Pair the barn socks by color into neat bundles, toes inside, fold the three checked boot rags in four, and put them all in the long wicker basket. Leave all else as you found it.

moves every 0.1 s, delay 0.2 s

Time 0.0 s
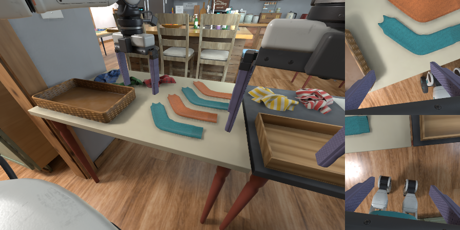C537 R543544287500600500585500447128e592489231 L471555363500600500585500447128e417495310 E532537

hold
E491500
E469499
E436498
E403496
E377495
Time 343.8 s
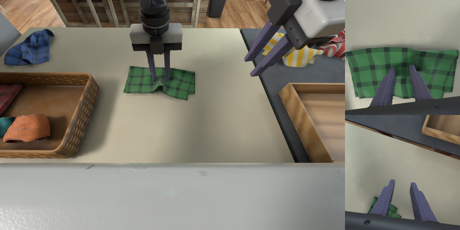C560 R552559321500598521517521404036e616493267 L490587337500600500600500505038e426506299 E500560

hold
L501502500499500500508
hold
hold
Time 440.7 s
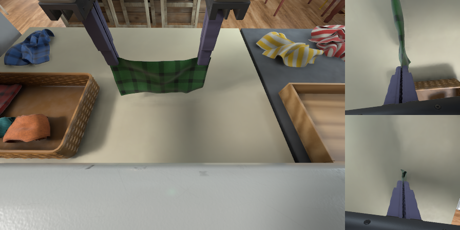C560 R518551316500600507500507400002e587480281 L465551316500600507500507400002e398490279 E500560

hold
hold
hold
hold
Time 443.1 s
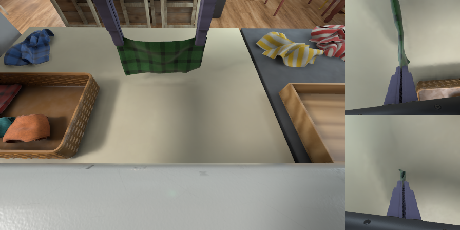C560 R518551341500599512500512401002e578486289 L465551341500599513500513401002e408493287 E500560

R500502524 L500502524503500500500
R500506512502500500500 L500505512
R500510503504500500500 L500509503504499500500
R500512498506500500500 L500513498507500500500
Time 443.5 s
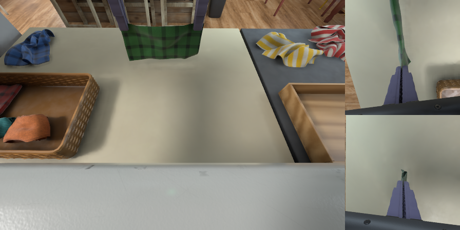C560 R518552354500599517500517401002e573489292 L465552354500599517500517401002e413495290 E500560

R500514496507500500500 L500515496507500500500
R500517494507500500500 L500516494507500500500
R500518490508500500500e511493492 L500518490508500500500
R500518485509500500500 L499519486509500499500
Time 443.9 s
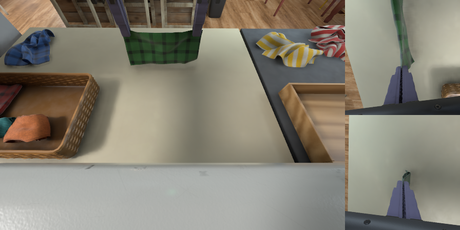C560 R518558354500597526500526403002e578488290 L465558354499597526500526403002e407496288 E500560

R500518482510500500500 L499519482510500499500
R499519480510500500500 L500519480510500500500e483500489
R500519479509500500500 L500519480510500500500e488499491
R500519479509500500500 L500519480509500500500
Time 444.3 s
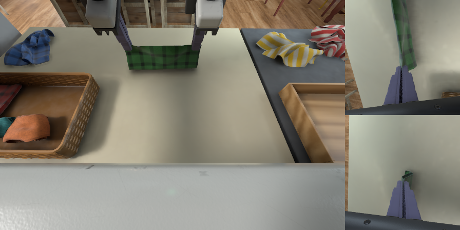C560 R518566347500592540500540408002e583484286 L465566347500592540500540408002e399497284 E500560

R500519480510500500500 L500518479509500500500
R500518480510500500500 L499518479510500500500
R500516481509500500500 L500516481510500500500
R500514482509501500500 L500515482509500500500
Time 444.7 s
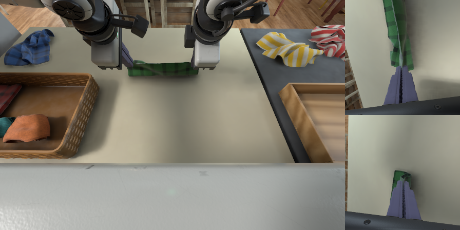C560 R518574338500585553500553415002e582482285 L465574338500585553500553415002e395499281 E500560

R500513483509501500500 L500514483508500500500
R500512484509500500500 L500512484508500500500
R500510485508500500500 L500509486507500500500
R500508487506500500500 L500507488507500500500
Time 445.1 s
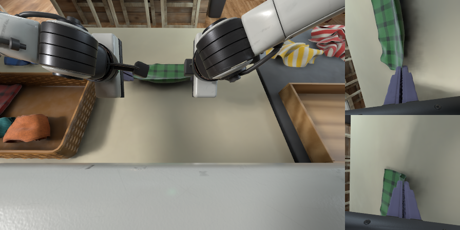C560 R518580330500576565500565424002e576483287 L465580330500576565500565424002e395503283 E500560

R500506490505500500500 L500506490506500501500
R500505492505500499500e484503505 L501505493504500501500
R500502495504500500500e487501502 L500502497502500500500
Re495500500 L499501499501500500500
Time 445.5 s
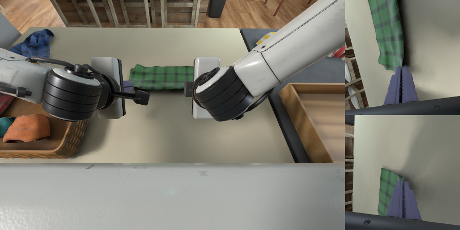C560 R518584325500570571500571430002e570485290 L465583325500570572500572430002e398506287 E500560

hold
hold
hold
R499501500500504504500 L502500500500496496500
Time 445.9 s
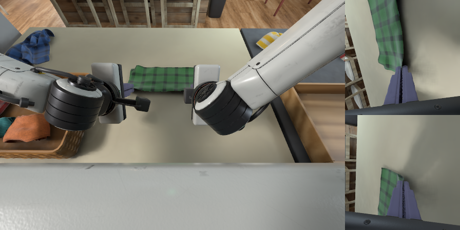C560 R518584324500568573500573432002e569485290 L465584325499569573500573431002e398506287 E500560

R497501500500508508500 L504500500500492491500e503504503
R496501500500510510500 L505501500501490490500e504504505
R495500500500509510500 L505500500501491491500
R494500500500507507500 L506500499500493493500
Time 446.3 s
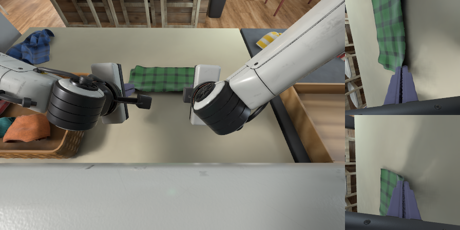C560 R517584324500568573489573432002e569487291 L466584325500569573511572432002e399508288 E500560

R493499499501504505500 L507500499500496495500
R493500499501503504500 L507500499500497496500
R493501499500503503500 L507500499500497496500
R493500499500503503500 L506500499500497497500
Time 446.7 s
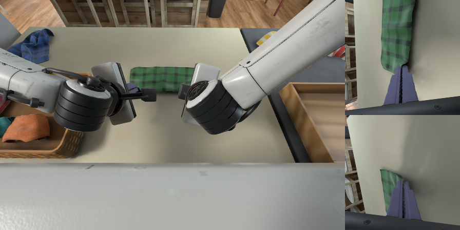C560 R515584324500568573475571434002e568489293 L469584324500568573524571434002e402509290 E500560

R495500499500503503500 L505500500500497497500
R497500500 L503500500
hold
hold
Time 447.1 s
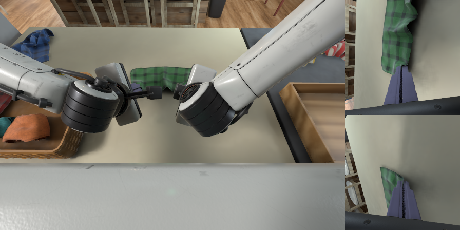C560 R512584323500568573469570435002e566490293 L471584324499569573531569435002e404510292 E500560

R500500500500500501500
hold
hold
R500499499500500500510 L500499500499500500510
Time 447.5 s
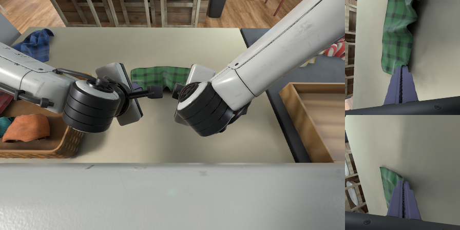C560 R512584323500568573469570435002e567490293 L471584324500569573531569435002e404510292 E500560

R500498499500500500522 L500498499497500500522
R500497498 L500498498496500500500
R500497497500500499525 L500497497496500500520
R501496493498499498500 L501500489493501500500
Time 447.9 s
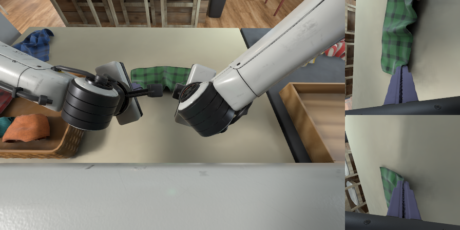C560 R512583323500568573469569435002e567490293 L471583324499570571531568433016e403509291 E500560

R500497486495497498508 L500498485490501501504
R501496484495497497500 L499495484489502501500
R501494485495497497500 L498493487490501501503
R500494490497496496500e502489494 L497488493490497499500
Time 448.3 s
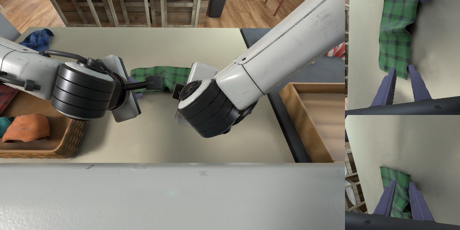C560 R512581319500571571472568432030e568487291 L471581320499578563529560426030e400506288 E500560

R500494495499496496500 L498481499490493496504
R500495497499496496500 L497476502490491495500
R499495497499495496500 L497474503490490495503
R499495498499495496500 L498475503490490495500
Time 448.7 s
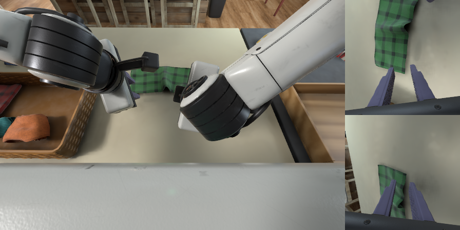C560 R512579315500573568480567428030e569484289 L470575317499586550536547419037e397502284 E500560

R499496498499496496500 L499478503490490495500e499491495
R499498499500497497500 L501484506491489496500e505492500
R498499500501497497500 L504489509492488497504e511494505
R499499500501498497500 L507493512492487497500
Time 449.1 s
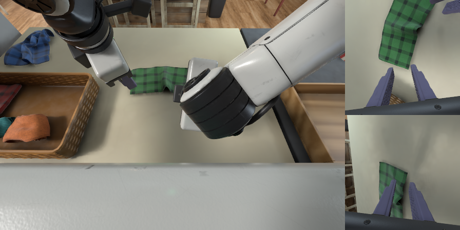C560 R512577314500574567489567426030e569482288 L469565319499593537551532420040e396499282 E500560

R498499499501498498500 L509493514492486497500
R498499499501497498500 L511494516492486498500
R498500500501497498500 L512495516492487498504
R497500500501498498500 L512495516492487497500
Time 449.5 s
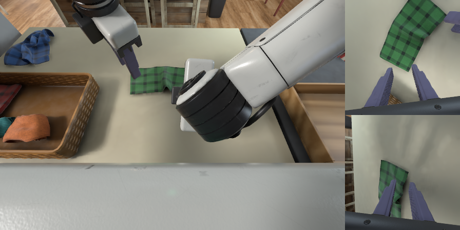C560 R511577314500573568495568427030e567481288 L473561324498597524568519429044e404497287 E500560

R496500500501498498500 L512495516492486497500
R495500500502498498500 L512497515492486497500
R493500500 L512498514492487497503
R490500500501500500500 L511501512493487499500
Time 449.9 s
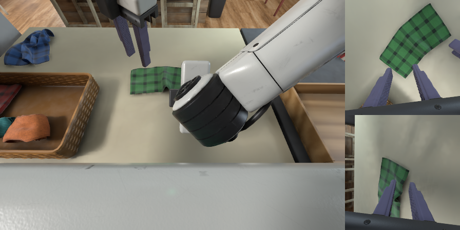C560 R510577314500572569500569428030e564481288 L478559331498599510582508443048e413498292 E500560

R489500500 L512505510493487501500
R488501500502500500500 L513508509493486501500
R487501500 L513509509494486501503
R486500499502500501500 L512510508493487502500e527505506
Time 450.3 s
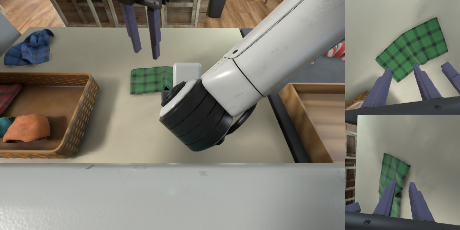C560 R505577314500571571500571429030e558482288 L483560336498600497592501460051e424501296 E500560

R487500500 L513510508493487502500
R488501500501500500500 L512510508493486501500
R489501500501500500500 L510510507493486501500
R491500500502500500500 L508508505493487501500
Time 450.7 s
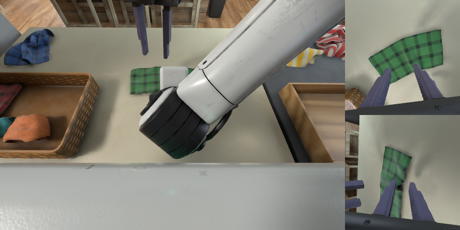C560 R500577314500569573499573431030e552483289 L489564340497599486598500480054e437504299 E500560

R494500500 L507505504494488501503
Re495498498 L504503502497492501500
R499500500
hold
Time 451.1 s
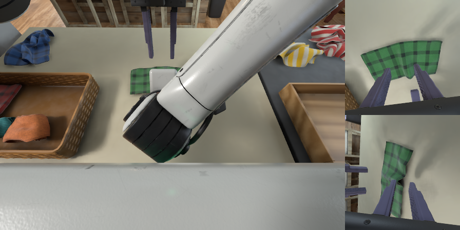C560 R496577314500567574500574433030e548483288 L492567342500597475600500499054e445509301 E500560

hold
L500500501500500500500
hold
L500500500
